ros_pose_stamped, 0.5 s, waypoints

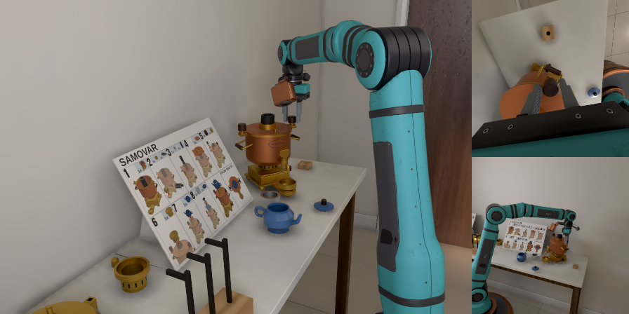R 636 -418 220, 0 0 -100, -97 -23 0, 35. Camera -110 721 564, 63 -70 -33, -76 -65 -4
pose: {position: {x: 0.6361, y: -0.4177, z: 0.2197}, orientation: {x: -0.783, y: 0.622, z: -0.001, w: 0.002}}
gripper: {position: 0.0351}

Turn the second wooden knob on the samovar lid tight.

pose: {position: {x: 0.6362, y: -0.4180, z: 0.2201}, orientation: {x: -0.788, y: 0.616, z: -0.001, w: 0.002}}
gripper: {position: 0.0242}
